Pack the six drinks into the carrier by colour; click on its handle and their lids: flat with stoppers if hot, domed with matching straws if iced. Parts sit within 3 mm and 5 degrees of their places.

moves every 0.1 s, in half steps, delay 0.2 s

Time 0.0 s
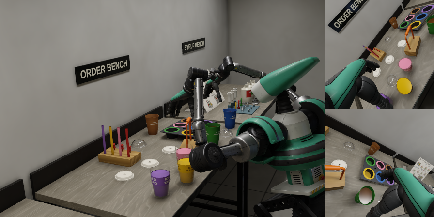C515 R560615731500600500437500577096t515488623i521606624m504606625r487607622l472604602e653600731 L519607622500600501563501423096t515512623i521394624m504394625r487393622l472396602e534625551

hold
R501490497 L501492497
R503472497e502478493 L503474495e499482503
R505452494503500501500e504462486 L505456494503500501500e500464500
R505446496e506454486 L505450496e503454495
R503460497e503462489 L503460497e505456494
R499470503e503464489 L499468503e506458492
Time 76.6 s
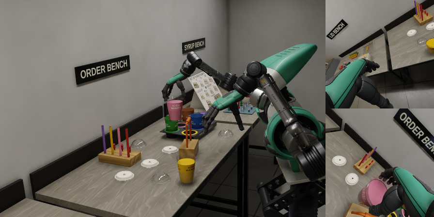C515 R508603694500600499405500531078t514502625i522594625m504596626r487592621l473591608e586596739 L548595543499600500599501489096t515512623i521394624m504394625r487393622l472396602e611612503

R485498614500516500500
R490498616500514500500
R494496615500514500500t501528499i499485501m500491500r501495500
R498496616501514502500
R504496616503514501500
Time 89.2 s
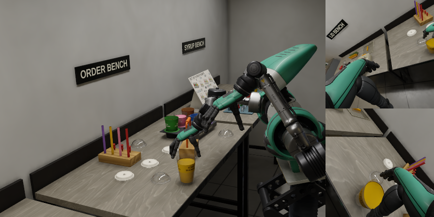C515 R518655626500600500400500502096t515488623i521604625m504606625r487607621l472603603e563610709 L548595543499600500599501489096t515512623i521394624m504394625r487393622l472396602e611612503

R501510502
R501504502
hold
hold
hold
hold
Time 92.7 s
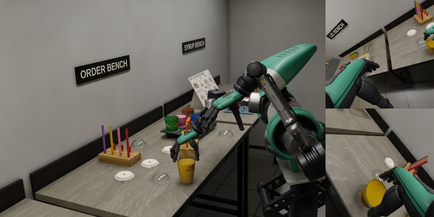C515 R518657626500600500400500502088t515495624i521600626m504597625r487597621l473592608e563611710 L548595543499600500599501489096t515512623i521394624m504394625r487393622l472396602e611612503

Rm500495500r500494500l499496500
Rm500499500r500494500l500497500
Rt500513501i500498500m500498500r500502500l499510497
Rt501525502i500492502m500495500
Rt501534500i500488502m500492500
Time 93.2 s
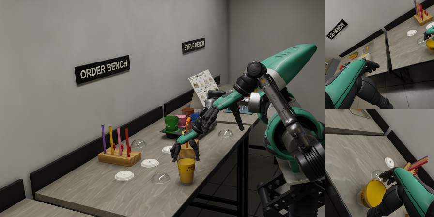C515 R518657626500600500400500502087t515495624i521600626m504593625r487590621l473583611e563611710 L548595543499600500599501489096t515512623i521394624m504394625r487393622l472396602e611612503

Rt501531500m500490500
Ri499487502m500488499r500499500
L500500500
hold
hold
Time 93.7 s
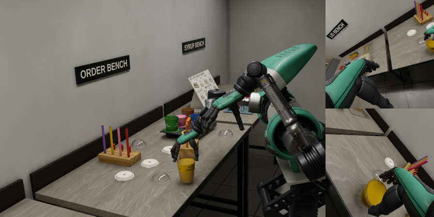C515 R518657626500600500400500502081t515500625i521598626m503594625r487593621l472594607e563611710 L548595543499600500599501489096t515512623i521394624m504394625r487393622l472396602e611612503

R499482503
R496464508
R487446525498504501500
R477442547498506501500
R464448574500508500500
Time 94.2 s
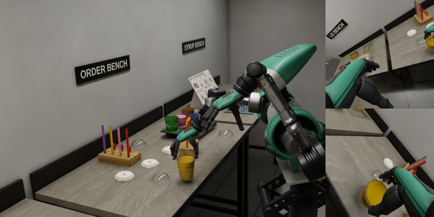C515 R517652628500600500400500503081t515500625i521598627m503593625r487593621l472594607e564609711 L548595543500600500599500489096t515512623i521394624m504394625r487393622l472396602e611612503

R455458591500510500500
R450468601500512500500
R450476603500512500500
R451480605502510499500
R449482606503510501500t500529499i499488502m502489499
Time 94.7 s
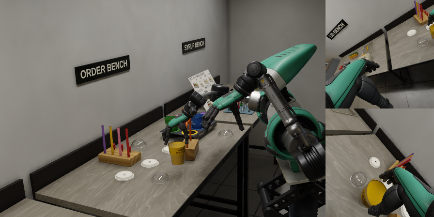C515 R508643648500600499401500511081t515500625i521598627m503593625r487593621l472594607e569606721 L548595543499600500599501489096t515512623i521394624m504394625r487393622l472396602e611612503

R452484607501512502500
R457486610500512500500
R465488611500512500500
R474486613500512500500
R483486614501512502500
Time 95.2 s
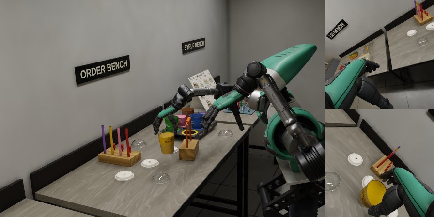C515 R495640675500600500402501520081t515500625i521598627m504594625r487593621l472594607e576607731 L548595543499600500599501489096t515512623i521394624m504394625r487393622l472396602e611612503

R494486617501510502500
R507486617502510499500
R517484616500512500500
R527484613500512500500
R538486610500512500500
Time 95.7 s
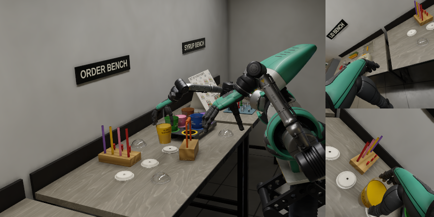C515 R493637704500600500404500530081t515500625i521598627m504594625r487593621l472594607e586608741 L548595543499600500599501489096t515512623i521394624m504394625r487393622l472396602e611612503

R550486606502510499500e564500539
R557486602502510499500e570500537
R562486598500510500500e578502535
R568488596500512500500
R569490596500512500500
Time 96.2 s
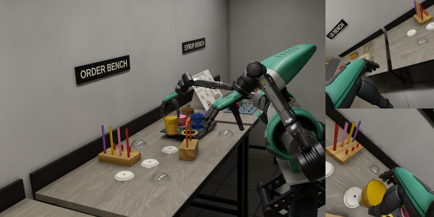C515 R503634731500600500408500539081t515500625i521598627m504594625r487593621l472594607e601609751 L548595543500600500599500489096t515512623i521394624m504394625r487393622l472396602e611612503

R569496596501512497500
R567500594500510500500
R566506591500510500500
R560516580500510500500
R550526566501508497500
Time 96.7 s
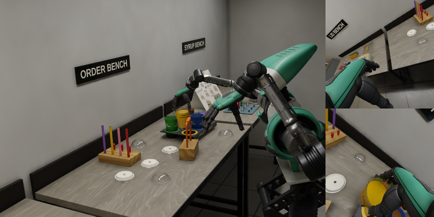C515 R520634755499600500412500547081t515500625i521598627m504594625r487593621l472594607e621611758 L548595543500600500599500489096t515512623i521394624m504394625r487393622l472396602e611612503

R531536541501506497500t502529499
R515538521
R504526505
hold
hold
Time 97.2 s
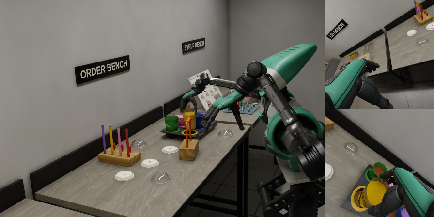C515 R529642767500600500415500552081t515500625i521598627m504594625r487593621l472594607e633614759 L548595543499600500599501489096t515512623i521394624m504394625r487393622l472396602e611612503

hold
R501496497
R501498497
R499506496499500504500
R496514495498500507500
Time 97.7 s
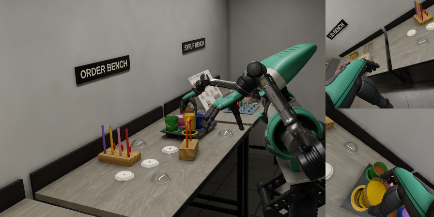C515 R529643767500600500415500552081t515500625i521598627m504594625r487593621l472594607e633614759 L548595543499600500599501489096t515512623i521394624m504394625r487393622l472396602e611612503

R497524497
R499530498
R500534500
R502534499
R500528500
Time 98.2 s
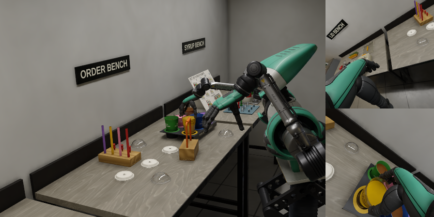C515 R528648767497600499415498552081t515500625i521598627m504594625r487593621l472594607e635614759 L548595543499600500599501489096t515512623i521394624m504394625r487393622l472396602e611612503

R502524499
R499516498
R501512497
R499506498
hold
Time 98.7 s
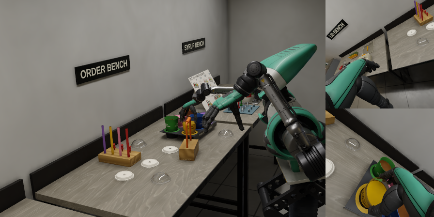C515 R528655767497600499415498552081t515500625i521598627m504594625r487593621l472594607e636615759 L548595543499600500599501489096t515512623i521394624m504394625r487393622l472396602e611612503

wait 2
Rt501522501i499491502m500492500
R502500499t500507501i499497501m500497500
Rt500499500i500501500m500501500r500501500
Rt500499500i500502499m500501500r500502500l500501499
Rt500499500m500502500r500503500l500502499
Rt500499500m500503500r500503500l500503499
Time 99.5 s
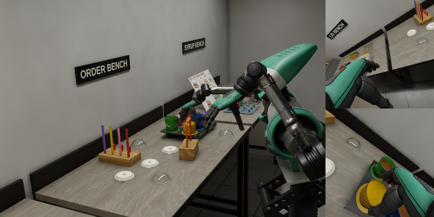C515 R528656766497600499415498552083t515498624i521598627m504594625r487593621l472594607e636615759 L548595543499600500599501489096t515512623i521394624m504394625r487393622l472396602e611612503

Rt500494500i500503499m500507500r500507500l500507497
Rt500490498i500506498m500510500r500508500l499510495
Ri500509497r500508500l500508496
R500500500t500496499i500510497r500506500
Ri500507498
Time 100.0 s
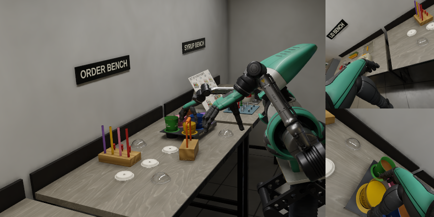C515 R528656766497600499415498552094t515491624i521599626m504602626r487600622l472600605e636615759 L548595543499600500599501489096t515512623i521394624m504394625r487393622l472396602e611612503

Rt500501501i500503499
hold
hold
R500496500
R500480500
R501460496
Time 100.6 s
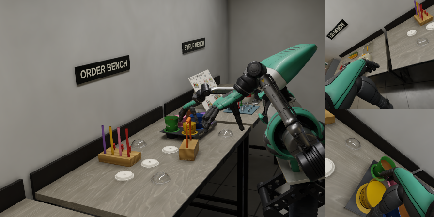C515 R528656766497600499415498552096t515488623i521606624m504606625r487607621l472605602e636615759 L548595543499600500599501489096t515512623i521394624m504394625r487393622l472396602e611612503

R499450477501496502500
R498452453500492500500
R497466430500488500500
R495480418500488500500
R497492421500488500500
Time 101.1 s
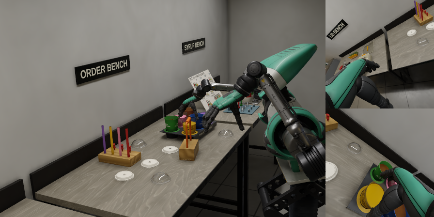C515 R528648762497600499413498550096t515488623i521606624m504606625r487606622l472605602e635614759 L548595543499600500599501489096t515512623i521394624m504394625r487393622l472396602e611612503

R496496434500490500500
R498500461
R500500485
hold
hold
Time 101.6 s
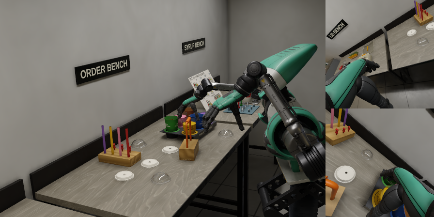C515 R527645745497600500409497542096t515488623i521606624m504606625r487606622l472605602e632614759 L548595543499600500599501489096t515512623i521394624m504394625r487393622l472396602e611612503

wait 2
Rr501499500
Ri501499500m501501500r500481501l501492504
Ri502499500m502501500r501449487l503464506
Rr502437458l507439487
Ri502501500r503454448l506444458
